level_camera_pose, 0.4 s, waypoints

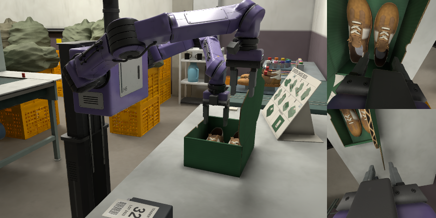R 229 200 870, -1 100 0, 90 0 -43, 41. L 204 386 1149, 1 100 0, -90 1 43, 68. Base. Camera 508, 0 28 96, 100 1 0
R557550467499600500590500457041 L551596537501600500410501543068 B500500500

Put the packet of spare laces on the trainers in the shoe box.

L561588558500600500405500530065
